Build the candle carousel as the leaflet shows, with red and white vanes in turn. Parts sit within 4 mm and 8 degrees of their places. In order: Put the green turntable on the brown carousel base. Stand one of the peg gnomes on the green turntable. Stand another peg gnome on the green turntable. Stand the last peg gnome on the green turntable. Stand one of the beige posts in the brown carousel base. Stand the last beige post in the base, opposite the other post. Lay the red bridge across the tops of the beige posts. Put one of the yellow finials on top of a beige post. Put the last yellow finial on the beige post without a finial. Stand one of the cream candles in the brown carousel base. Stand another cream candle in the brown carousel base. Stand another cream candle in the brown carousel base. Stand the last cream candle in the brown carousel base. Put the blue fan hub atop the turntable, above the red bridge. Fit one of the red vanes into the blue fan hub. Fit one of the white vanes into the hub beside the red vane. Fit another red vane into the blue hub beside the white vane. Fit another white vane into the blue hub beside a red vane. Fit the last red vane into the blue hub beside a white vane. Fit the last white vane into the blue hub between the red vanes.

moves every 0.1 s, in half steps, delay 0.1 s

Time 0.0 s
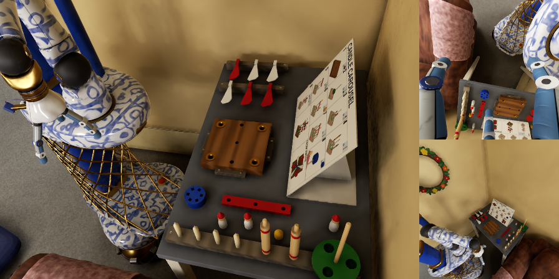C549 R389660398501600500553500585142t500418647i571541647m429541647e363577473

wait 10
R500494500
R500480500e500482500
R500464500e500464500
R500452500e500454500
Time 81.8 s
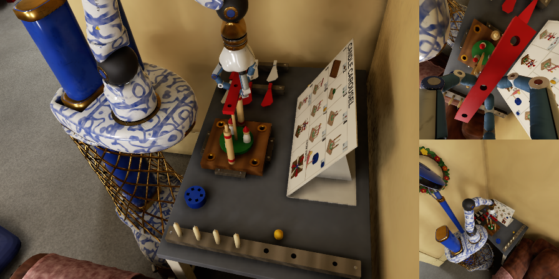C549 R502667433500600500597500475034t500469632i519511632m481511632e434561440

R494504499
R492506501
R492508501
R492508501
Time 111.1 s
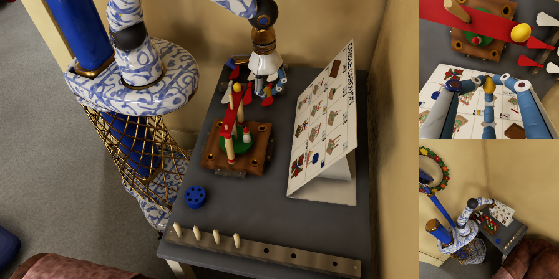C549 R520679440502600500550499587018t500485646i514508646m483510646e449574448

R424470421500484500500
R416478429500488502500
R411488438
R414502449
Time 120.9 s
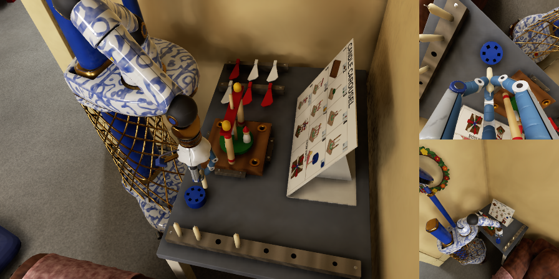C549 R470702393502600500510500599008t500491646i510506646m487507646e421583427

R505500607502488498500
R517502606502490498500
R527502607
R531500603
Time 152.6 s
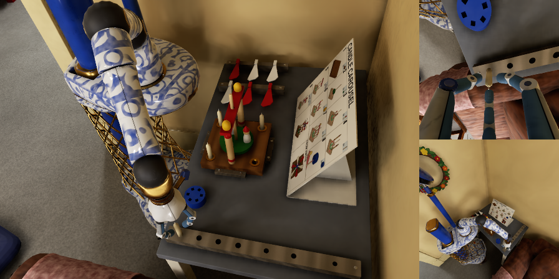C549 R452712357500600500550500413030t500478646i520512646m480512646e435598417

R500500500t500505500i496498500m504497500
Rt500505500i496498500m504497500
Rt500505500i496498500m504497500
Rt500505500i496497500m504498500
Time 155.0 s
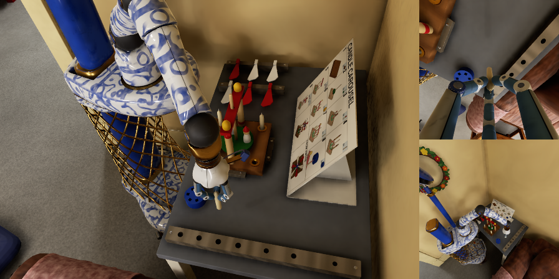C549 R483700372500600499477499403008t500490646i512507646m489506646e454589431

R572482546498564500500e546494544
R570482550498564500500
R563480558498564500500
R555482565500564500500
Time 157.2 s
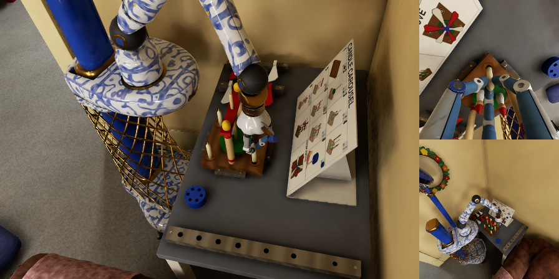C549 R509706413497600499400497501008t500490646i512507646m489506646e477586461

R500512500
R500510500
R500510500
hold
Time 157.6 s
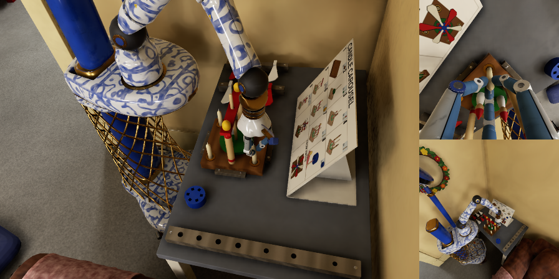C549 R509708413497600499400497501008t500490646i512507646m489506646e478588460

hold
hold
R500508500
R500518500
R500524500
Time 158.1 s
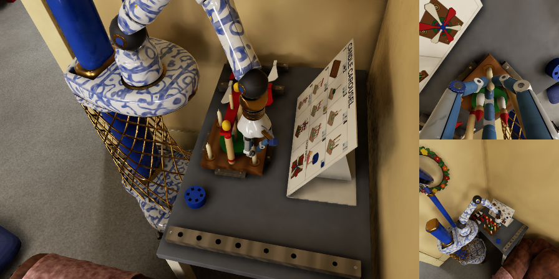C549 R509710413497600499400497500008t500490646i512507646m489506646e479588460

R500524500
R500518500
hold
hold
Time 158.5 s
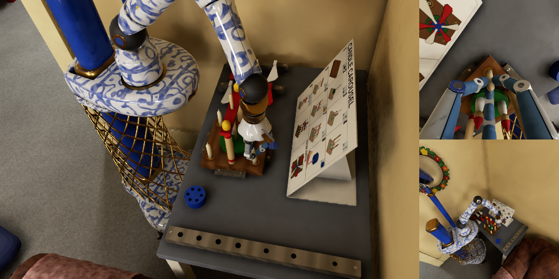C549 R509713413497600499400497500008t500490645i512507646m489506646e480590459

R500500500
hold
hold
hold
R500500500i485493491m513493492
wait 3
Rt500509496i486493492m513493493
R500504500t500504498i493496497m506497497
R500506500t500499500i500500501m500500501
R500506500i501501500m499501500
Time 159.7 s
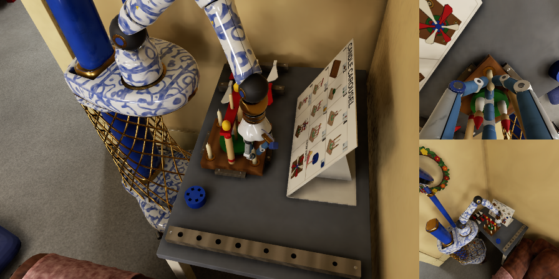C549 R509713413497600499400497500009t500490646i512507646m489507646e480590459

Rt500498500i501501500m499501500
R500504500t500498500i501501499m498501499
Rt500497500i503501500m497502500
Rt500490500i509505500m492505500
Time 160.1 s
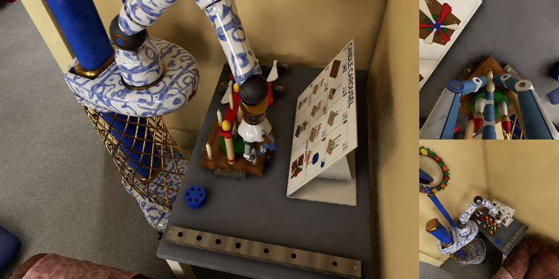C549 R509714413497600499400497501014t500487646i514509646m487508646e480591459

R500496500t500484500i513507500m487507500
R500474500t500480500i516509500m484509500
R500450500t500480501i517509501m483510501
R503434494t500481501i517510501m483510501
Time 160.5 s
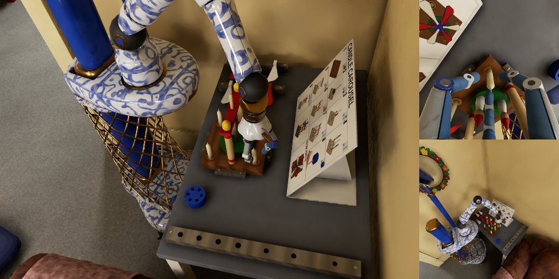C549 R509710413497600499400497500046t500469646i528516646m474515646e480590459

R507428485t500482500i517510500m483510500
R509420467t500487500i511507500m488507500
R500414450
R477420440i502501500
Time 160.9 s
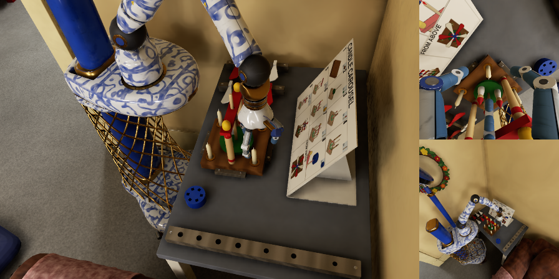C549 R511694408498600499400498500087t500449647i545526647m456526647e475584462

R451438436
R425464439500498500500
R410494446
R403522458502496498500
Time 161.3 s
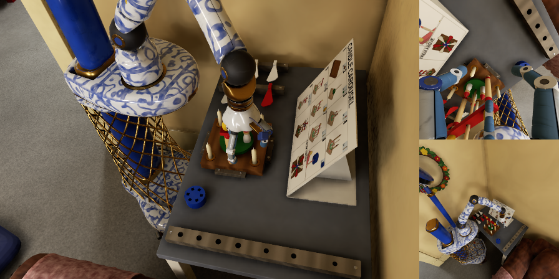C549 R499683395498600499400498500089t500447647i546526647m455526647e468580458

R408544468502492496500
R412562478502490496500
R417570485
R423576489500496500500
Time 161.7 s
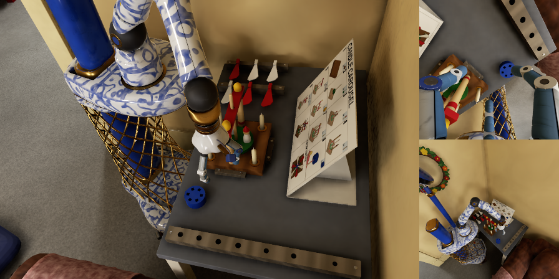C549 R480693389500600500400500494089t500447647i546526647m454526647e462579450

R426582494
R434582496
R442580499
R462566499
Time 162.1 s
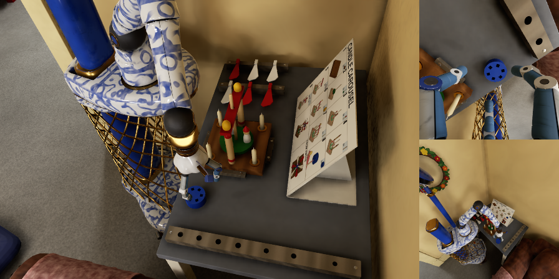C549 R465711388500600500400500493089t500447647i546526647m454526647e459585440

R484546499
R496524502
R498508502
hold
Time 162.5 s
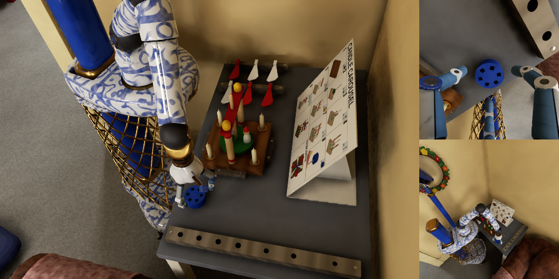C549 R461719388500600500400500493089t500447647i546526647m454526647e458590434

hold
hold
R500520498t500505500i496498500m504497500
R500538498500500498500
R500546498t500505500
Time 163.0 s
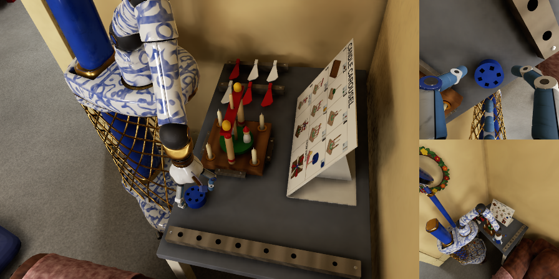C549 R461721388500600500400500493088t500448647i545526647m455526647e459591433

R498538500t500505500i496498500m504498500
R500524502t500505500i496497500m504498500
R500508500t500505500i496497500m505498500
Rt500505500i496497500m504498500
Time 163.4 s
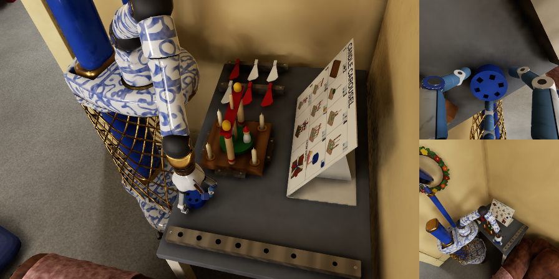C549 R461728387501600500400501493076t500455647i541524647m460523647e459596428

Rt500505500i495497500m504497500
Rt500505500i495497500m504497500
Rt500505500i495497500m505497500
Rt500505500i495497500m505498500
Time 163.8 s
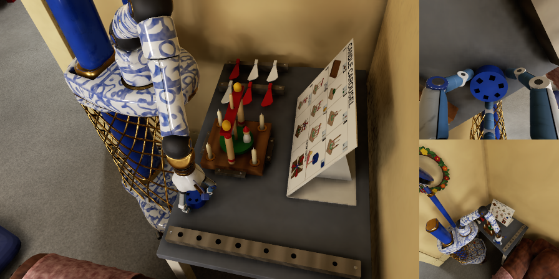C549 R461729387501600500400501493065t500461647i536520647m464520647e459596428

R500498500t500502500i498499500m505497500
R500492500t500506498i492496498m507496498
R500484500t500512496i484491495m514491495
R500474500t500517494i478488491m520488492
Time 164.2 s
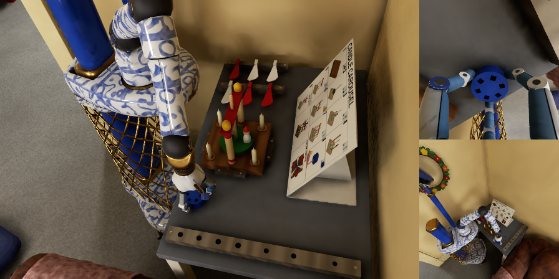C549 R461728387501600500400501493060t500463647i534519647m467519647e459595429

R500470500t500516495i479488492
R500480500
R500492500m520489493
Ri481488493
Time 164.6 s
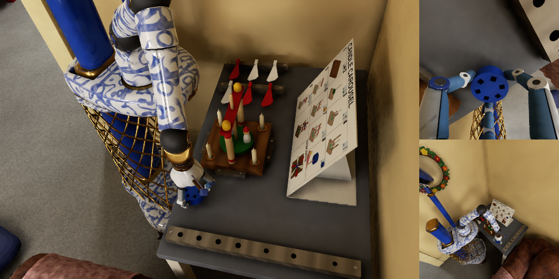C549 R461723387501600500400501493057t500464646i532519646m467518646e458592431

hold
R500494502
R505474514
R508450529
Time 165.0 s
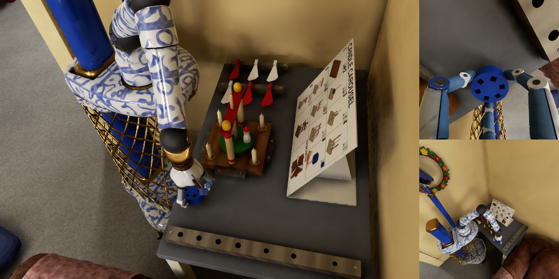C549 R461722388501600500400501493057t500464646i532519646m467518646e458592431

R512428543500496500500
R516414554502492500500
R517408558502488502500
R517406560502482502500
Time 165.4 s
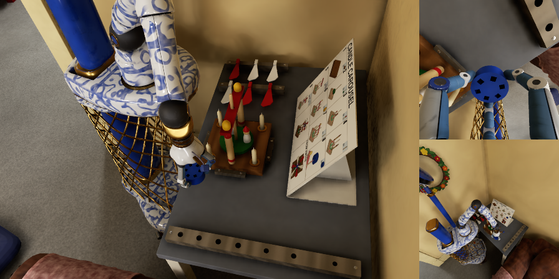C549 R464707397501600500401501490057t500464646i532519646m467518646e457581443

R519408560502478502500
R521408560502478500500
R527412562502478500500
R531416565502478502500
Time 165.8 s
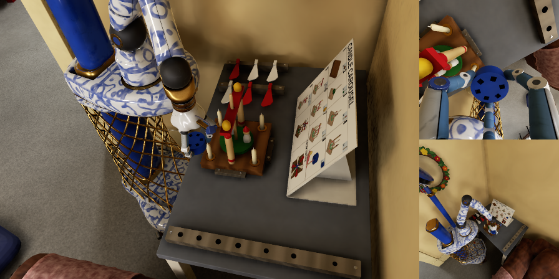C549 R468688410501600500403501475057t500465646i532519646m467518646e450569461

R538420567502480502500
R544426568502480502500
R552432569502478500500
R558438569502478500500
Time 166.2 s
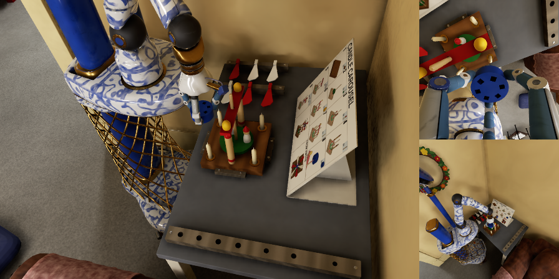C549 R477671424500600500408500460057t500465646i532519646m467518646e437562475

R561450563502482500500
R556464555502486500500
R539488537502492500500
R522506520
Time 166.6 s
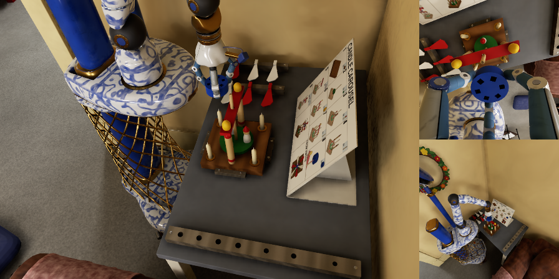C549 R488662436500600501414500449057t500464646i532519646m467518646e432560480

R507510507
R502504502
hold
hold
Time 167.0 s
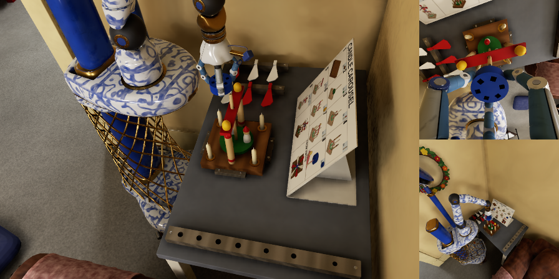C549 R490664438500600501414500449057t500465646i532519646m467518646e434561480

hold
hold
Ri481487493m521490493
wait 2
R502500498
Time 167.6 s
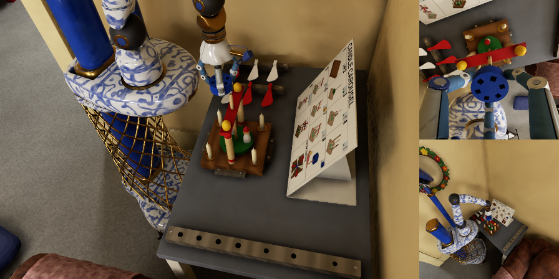C549 R490664438500600501414501449057t500464646i533518646m468519646e434561480

R506502497500498500500
R508504495
R510504495500498500500
R510504495
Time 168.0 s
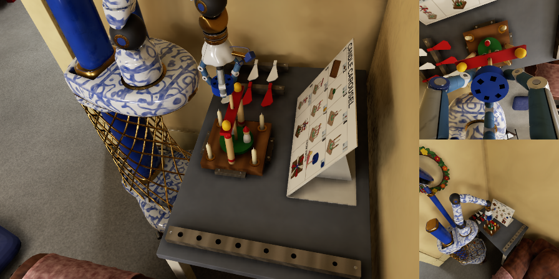C549 R491664437500600501414501448057t500464646i533518646m468519646e435561479

R508504495498498500500
R508504495500496500500
R508504495
R509504493500498500500
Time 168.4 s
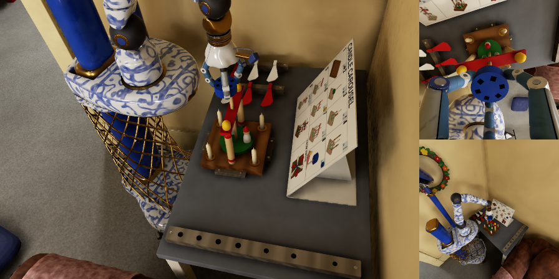C549 R493665436500600501416500446057t500464646i533518646m468519646e438562479

R511504493
R510504495500498500500i480488493m520489493
R508504495500498500500
R504506496
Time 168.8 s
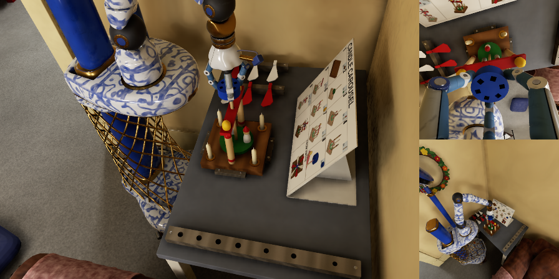C549 R495666435500600501416500445057t500464646i533518646m468519646e441562478

R500508498
R500510500
R500512500
R500512500
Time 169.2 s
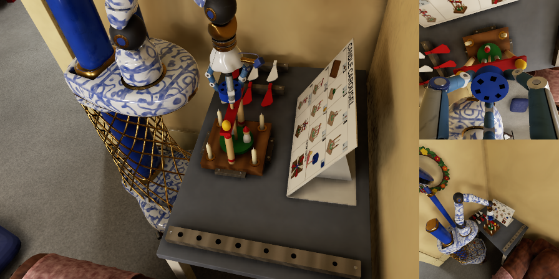C549 R496668435500600501416500445057t500464646i533518646m468519646e442563477

R500510500
R500510502
R500512502
R500510500
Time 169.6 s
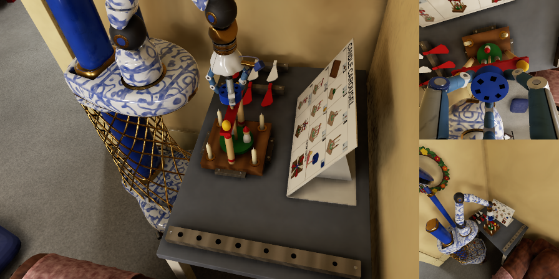C549 R496671435500600501416500445057t500464646i533518646m468519646e444563477

R500506498
hold
R500500500
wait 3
Rm519488492
hold
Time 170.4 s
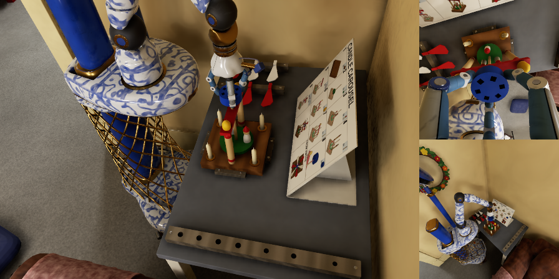C549 R496672435500600501416500445057t500464646i533518646m468519646e444563477

Rt500515496i481489494m519489494
Rt500506500i488493498m512493498
Rt500490504i506504504m494504504
Rt500466504i527516504m473516504
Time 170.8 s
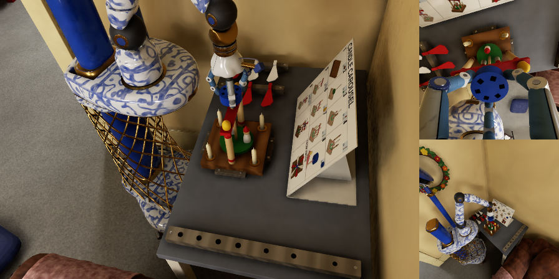C549 R496672435500600501416500445058t500463647i533518647m467518647e444563477

Rt500459500i535521500m465521500
Rt500468497
Rt500484496i518510495m482511495
Rt500492497m492505497
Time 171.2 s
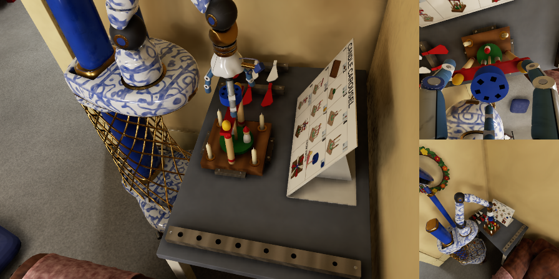C549 R496672435500600501416500445135t500423648i565538649m435537649e444563477

Rt500496499
Rt500496499
Rt500498500
R500496500t500506500i497499500m503498500
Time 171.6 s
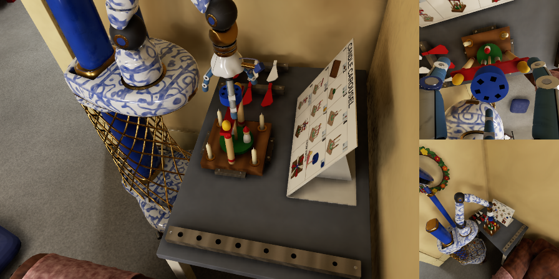C549 R496672435500600501416500445142t500417646i571541647m430541646e444563477

R502482502500498500500t500513500i493496500m508496500
R505468508500496500500t500512500i490494500m511494500
R518466526500484500500t500510500i490494500m510494500
R528476543498470500500t500507500i490495500m510494500
